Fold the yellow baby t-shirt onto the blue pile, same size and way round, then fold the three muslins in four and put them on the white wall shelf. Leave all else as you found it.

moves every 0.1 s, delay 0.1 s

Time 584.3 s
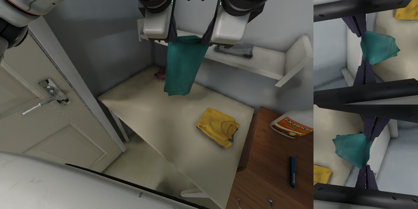C549 R543531345513562578516421560003e601491257 L518531352531561573484579440003e425512311 E514549

R500481499e501481500 L499481500e499481500
R500485500e501482501 L500485500e498483500
R501493500e501488501 L500493501e498489501
hold
hold
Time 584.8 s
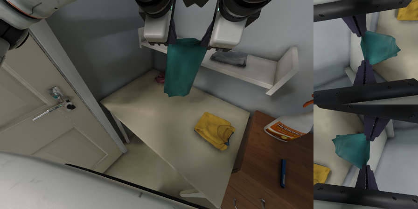C549 R543533345513562578516421560003e601491257 L517533352531561573484579440003e424511311 E514549

hold
R500499500
hold
hold
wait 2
Le502510504
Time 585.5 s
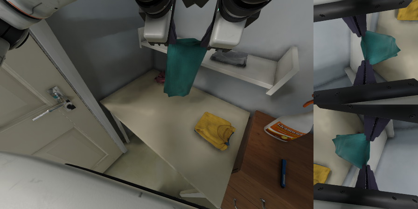C549 R543533345513562578516421560003e601491257 L517533352531561573484579440003e424511311 E514549

Le508523509
L500500500e512530511
Le514530510
Le517532509
Le519531507
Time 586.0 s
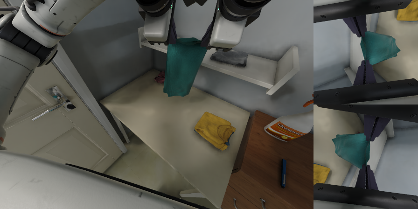C549 R543533345513562578516421560003e601491257 L517532352531561572484579440003e429523315 E514549

Le519529505
Le520530503
Le515521501
Re500500500 L499500500e513518501
hold
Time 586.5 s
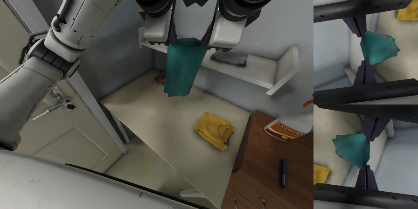C549 R543533345513562578516421560003e601491257 L518533352531561573484579440003e436534317 E514549

hold
hold
hold
hold
hold
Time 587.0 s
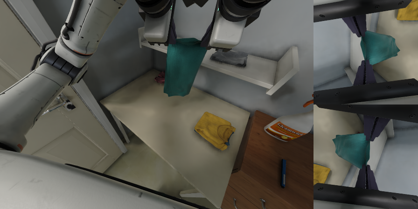C549 R543533345513562578516421560003e601491257 L517533352531561573484579440003e440538318 E514549

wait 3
B500500502
B499500510
B498500523
B497500536
R498499500 L498500500 B495500547
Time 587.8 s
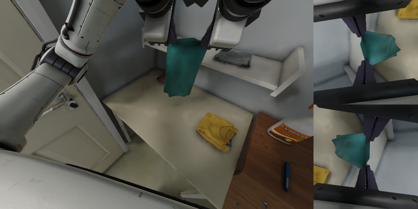C549 R543533345512562578516421560003e600491257 L517533352531561573484579440003e439538318 E514549

L498500501 B494500556
L498499500 B494499563
R499500500 B494499569
B494500572
L499500500 B493500573
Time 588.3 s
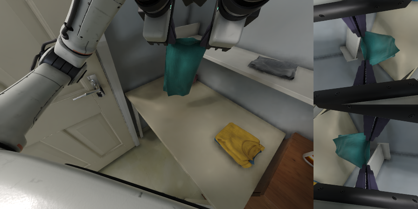C549 R542533346513562578516421560003e600491258 L517533352531561573484579440003e439538317 E514549

B493499573
L500500499500499500500 B493499570
B494500564
R501500500 L500500500500500500500 B495500556
L500500501 B496500547
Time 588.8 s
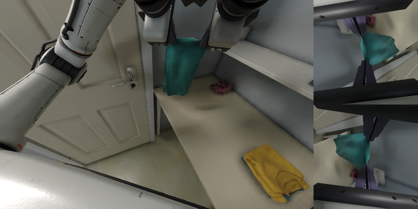C549 R542533346513562578517421560003e600491258 L517533352531561573485579440003e439538318 E514549

B497500537
R502500499 L501500500 B498500525
L501500500 B499500512
R502500500 L502500500 B505500500
R502500500 B518500489
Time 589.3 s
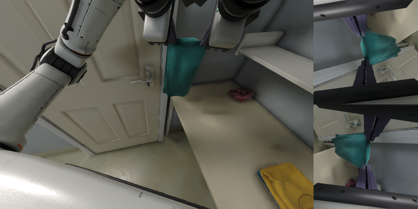C549 R543533345513562578516421560003e601491257 L517533352531561573485579440003e440538318 E514549

B533499480
B544499475
R502502503 B547499474
R501500500 B541499477
B528499484
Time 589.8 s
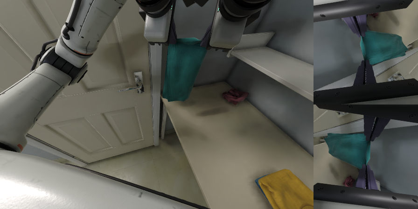C549 R543533345513562578517422560003e601491257 L517533352531561573485579440003e440538317 E514549

B511500492
R499498497501500499500 B501500493
B498500484
B500500470
R503501501 L502501501 B502500458
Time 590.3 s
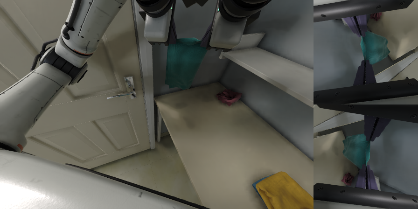C549 R543532345513561578516421559003e601491256 L518532352531561573485579440003e441538318 E514549

B504500448
L501500499 B504500440
B504500433
R501500499 B504500429
B504500427
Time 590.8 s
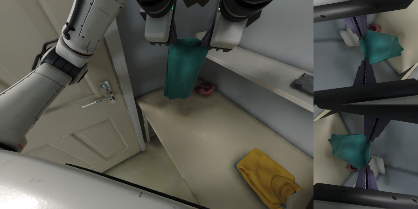C549 R543533345513561578516421559003e602491254 L518533352531561573485579440003e443538319 E514549

B504500426
B504499428
B503499433
R501500500 B503500440
B503500447
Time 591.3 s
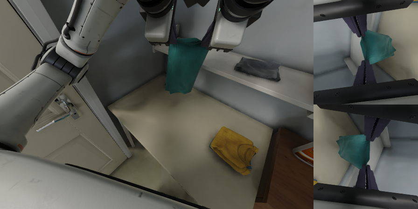C549 R543533345513561578516421559003e602491254 L518533352531561573485579440003e443538319 E514549

R499500500 B502500457
L499500501 B501500468
R499499500 B501500480
L498500500
R498500501 L498500501
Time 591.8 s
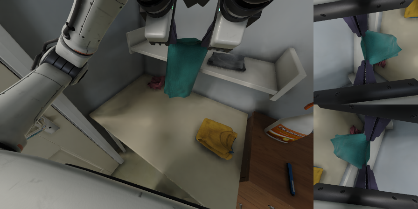C549 R543533345513561578516421559003e601491257 L518533352531561573485579440003e440538318 E514549

hold
hold
hold
R500500500
hold
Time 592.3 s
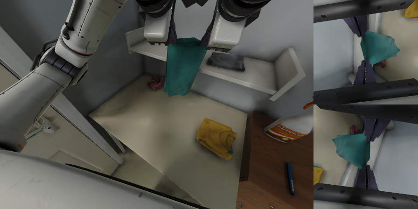C549 R543533345513561578516421559003e600491257 L517533352531561573485579440003e440538318 E514549

hold
hold
hold
E498498
E487481
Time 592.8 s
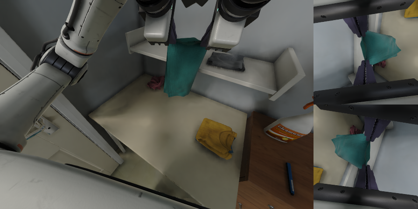C549 R543533345513561578516421559003e600491257 L517533352531561573485579440003e440538318 E514549

E467453
E449426
E440415
E447425
E466452
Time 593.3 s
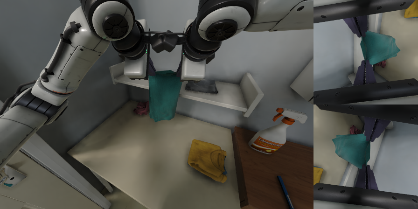C537 R525537348501561579507421561003e595495270 L499537351520561577494579439003e427543305 E506537

hold
hold
hold
hold
hold
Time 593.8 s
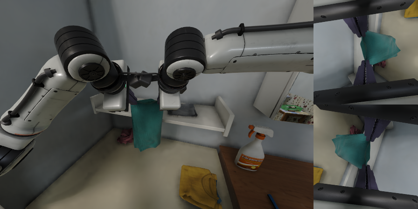C524 R506542349489561578497421561003e588500282 L480542348508561579503579438003e416548291 E497524

hold
hold
R498493499501502500500 L498493501501502500500e493493498
R497486498502504500500 L496486502502504500500e485486494
R495483497503505500500 L495483503503505500500e481484492
R495483498504506500500 L495483504503505500500e484484492
